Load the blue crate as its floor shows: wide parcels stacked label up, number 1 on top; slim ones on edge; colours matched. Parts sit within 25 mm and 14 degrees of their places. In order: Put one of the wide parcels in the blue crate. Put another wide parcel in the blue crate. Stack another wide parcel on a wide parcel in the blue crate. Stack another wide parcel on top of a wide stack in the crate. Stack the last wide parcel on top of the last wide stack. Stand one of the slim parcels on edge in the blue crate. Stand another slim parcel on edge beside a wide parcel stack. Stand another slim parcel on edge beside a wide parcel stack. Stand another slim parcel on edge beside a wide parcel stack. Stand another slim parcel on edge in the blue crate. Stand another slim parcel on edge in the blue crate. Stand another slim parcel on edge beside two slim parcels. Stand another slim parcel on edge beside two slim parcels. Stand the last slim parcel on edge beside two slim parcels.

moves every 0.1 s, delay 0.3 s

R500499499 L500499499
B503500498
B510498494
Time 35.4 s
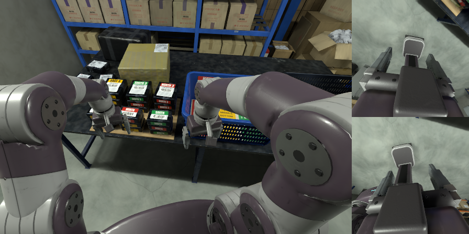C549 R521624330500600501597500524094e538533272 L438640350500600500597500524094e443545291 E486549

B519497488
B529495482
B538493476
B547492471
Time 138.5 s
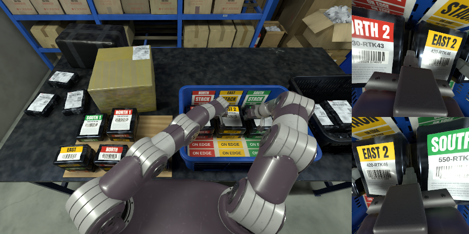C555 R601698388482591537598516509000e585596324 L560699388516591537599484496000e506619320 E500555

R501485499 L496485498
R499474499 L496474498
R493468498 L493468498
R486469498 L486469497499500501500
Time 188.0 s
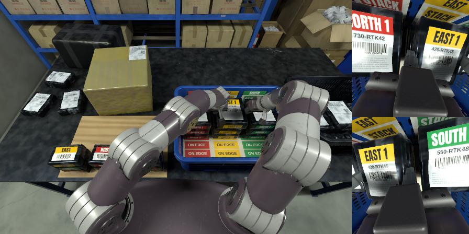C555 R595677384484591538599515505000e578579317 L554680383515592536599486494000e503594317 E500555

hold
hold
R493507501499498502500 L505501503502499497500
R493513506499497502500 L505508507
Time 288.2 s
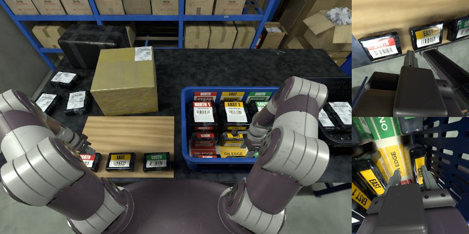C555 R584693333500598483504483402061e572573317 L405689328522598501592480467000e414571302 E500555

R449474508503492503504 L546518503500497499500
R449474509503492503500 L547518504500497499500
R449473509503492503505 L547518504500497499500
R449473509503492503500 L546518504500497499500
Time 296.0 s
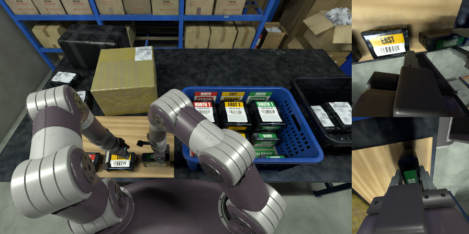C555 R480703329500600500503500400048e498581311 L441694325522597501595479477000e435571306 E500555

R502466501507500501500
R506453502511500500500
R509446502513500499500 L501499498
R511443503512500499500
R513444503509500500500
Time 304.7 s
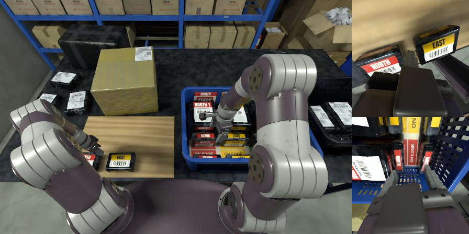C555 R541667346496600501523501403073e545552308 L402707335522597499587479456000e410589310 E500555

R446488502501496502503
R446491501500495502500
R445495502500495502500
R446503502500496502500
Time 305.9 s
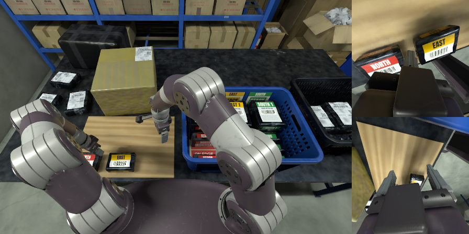C555 R476677348493600501539503408089e509568312 L402707335522597499588479456000e410589310 E500555

R457534501501496502504
R458534500501497502500
R460533500501497502500
R467527500
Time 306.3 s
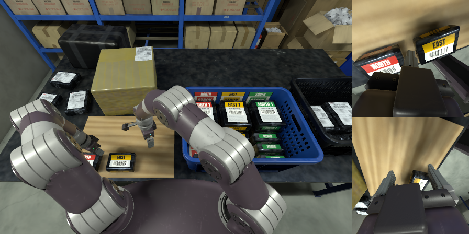C555 R458692349493600500543503410093e497585314 L402707335522597499588480456000e411588310 E500555

R477520500501498502500
R488510500
hold
R500500499
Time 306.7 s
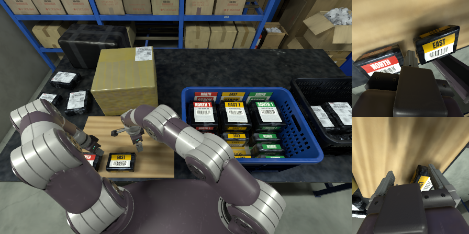C555 R444704349492600500546504411093e490602314 L402707335522597499587479456000e411588310 E500555

hold
hold
B500507500
B500518500
B500531500
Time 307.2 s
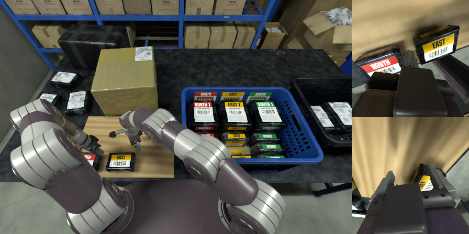C555 R443705349491600500546505412093e489604314 L402707335522597499587479456000e411589310 E500555

R497500499500500499500 B500542500
B500550500
B500555500
B500555500
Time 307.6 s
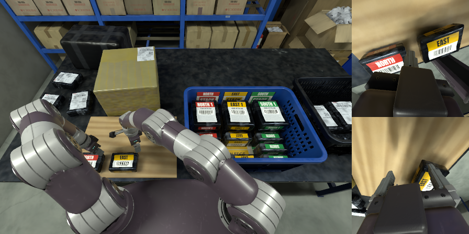C555 R442704349490600500546505412093e484604313 L401707335522598499588480456000e406589310 E500555

B500553500
B500547500
B500538500
B499527500
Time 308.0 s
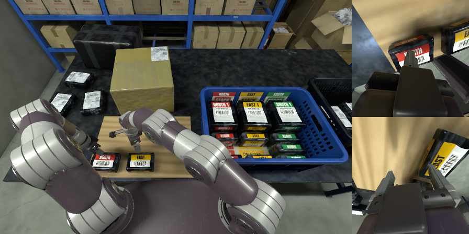C555 R443705349492600500546504412093e487604313 L402707335523597499587479456000e409589310 E500555

B500515500
hold
hold
L502498500
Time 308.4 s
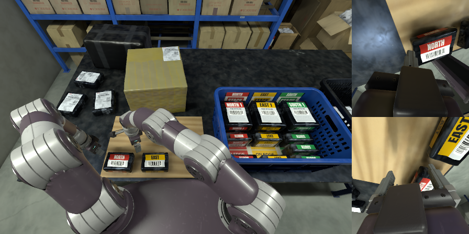C555 R444705349492600500546504412093e491603313 L404707335523597499587479456000e412588310 E500555

hold
hold
hold
hold
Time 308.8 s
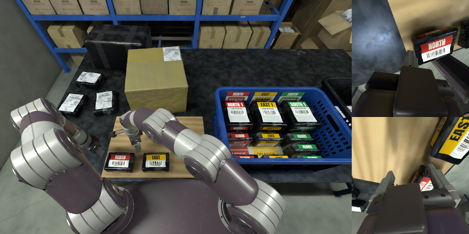C555 R443704349491600500546504412093e488604313 L402707335522598499588480456000e410588310 E500555

hold
R498509496 L503509499
R494520493 L503520499
R495526494 L503526499
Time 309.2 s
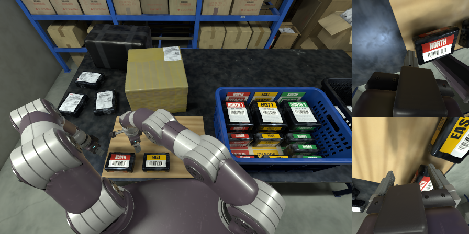C555 R443705349491600500546504412093e489604314 L402707335522597499587479456000e411588310 E500555

R497525497 L502525499501500500500
R499521498 L503520499
R499515499 L504515499
R497508499 L505507499
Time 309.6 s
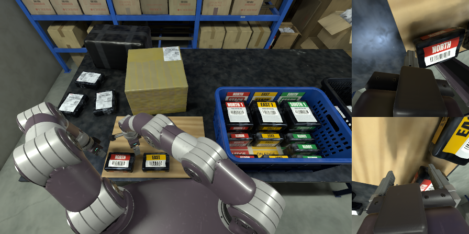C555 R441713347492600500546504412093e488614313 L403716335523597499587479456000e410597312 E500555

R496502499 L505502499
L503499499
hold
hold
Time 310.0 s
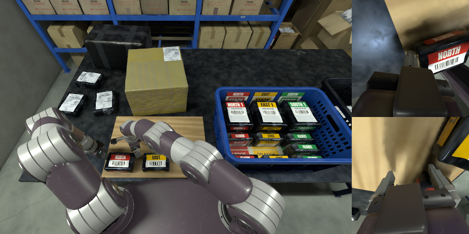C555 R440719347492600500547504412093e487620312 L404721335522597499587480456000e410601313 E500555

R499486499 L503486498
R499473499 L503474498
R499465499 L503467497
R499465497 L504467495
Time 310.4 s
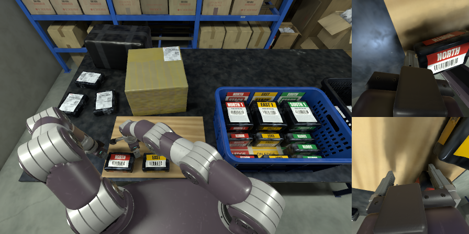C555 R440719347492600500547504412093e487618312 L405721335522598500588480456000e410599312 E500555

R498468492 L504470490
R498474488 L503476485
R498482488 L503484485
R499489490 L503491489
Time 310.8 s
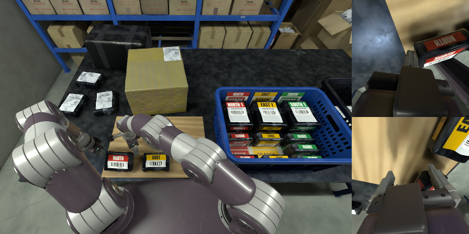C555 R440708347492600500547504412093e487608312 L404709334521598500588481456000e412590311 E500555

R499494494 L502496493
R500497497 L502499496
L502499497
R501498498 L501499497
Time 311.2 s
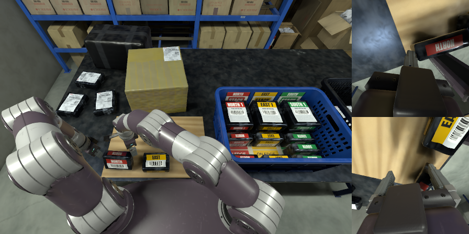C555 R439700342492600500547504412093e487599309 L404702330522598500588481456000e412583307 E500555

R503498498 L499499497
R505498498 L497499498
R505499499
hold
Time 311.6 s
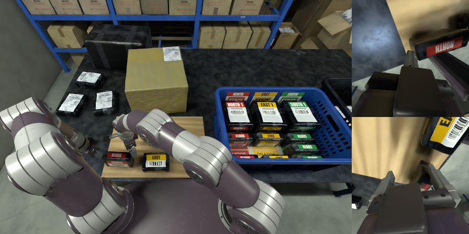C555 R439700341492600500547504412093e487598309 L404703329522598499588480456000e411583306 E500555

hold
hold
hold
hold
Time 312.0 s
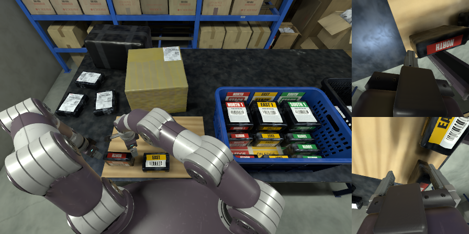C555 R441700341491600500546504412093e487597309 L403703329522597499587480456000e411583306 E500555

R502499498
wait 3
R503500491500505499500 L495495499
R504501482500510498500 L488490499
R503502477500514498500 L484487499
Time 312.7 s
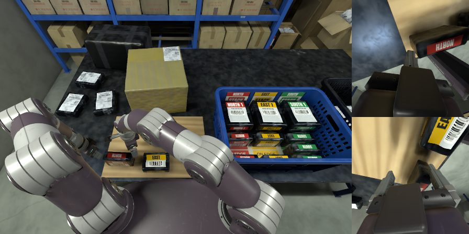C555 R441700341491600500546504412093e487597309 L403703329522597499587480456000e411583306 E500555

R500503476499516497491 L484488499
R493503482499517497500 L487490500
R485503489499517497492 L491492500
R481502493500517497500 L493493500
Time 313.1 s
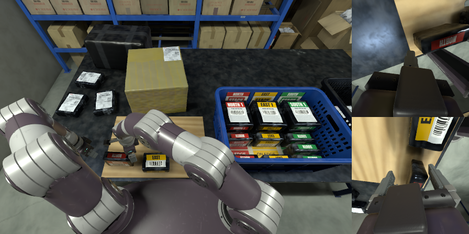C555 R441701333495600501529502404084e485595305 L396698329522597500587480456000e409581305 E500555

R482502493500516497496 L494494500
R486502494500513498500 L495495499
R490501495500510499500 L497496499
L499498499
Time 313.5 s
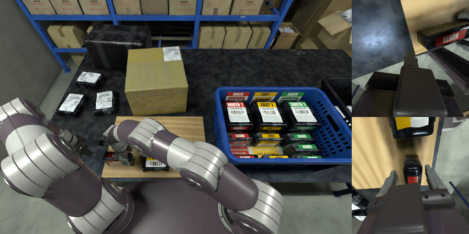C555 R434703329500600501504501400072e481601302 L393696329523597499587480456000e408580303 E500555

hold
hold
R501499499500500501472
hold
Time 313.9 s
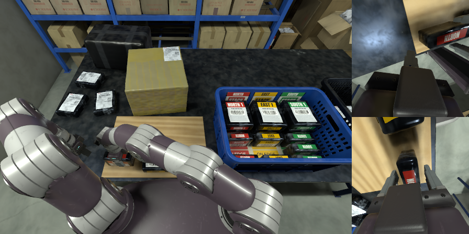C555 R431704328501600500495501400072e480605301 L392695329523597499587479456000e407580303 E500555

R501499499500500500500
hold
hold
R501499499500500500495
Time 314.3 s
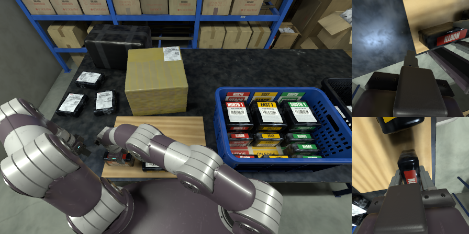C555 R431703328500600500495500400048e480604301 L392695329522597499587480456000e407580303 E500555

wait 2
R503484500503500500500
R507469502507500500500
R520461504512500500500
R534463505515500500500
R535471504512499500500
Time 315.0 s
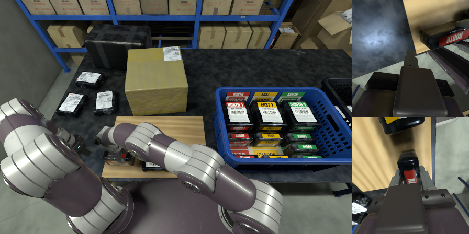C555 R433698329500600505495505400048e481597299 L392695329523597499587479456000e407580303 E500555

R529482502507499499500
R524487502505500499500
R523487503504500499500
R531484502503500500500
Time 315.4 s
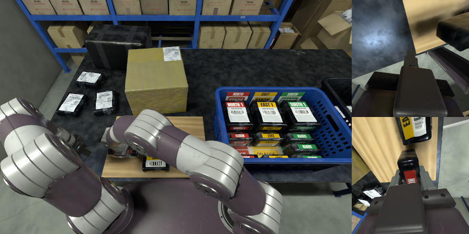C555 R445686331500598521496521402048e487579296 L391695329523597499587480456000e407580304 E500555

R543480502502500500500
R551476502
R552475503
R551476503499500499500
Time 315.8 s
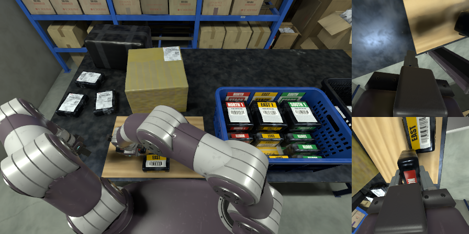C555 R458680332500597526496526403048e498572293 L392695329523597499587479456000e407580303 E500555

R551476502498500499500
R551476502496500499500
R552476501493500499500 L501498499
R552476500491500499500
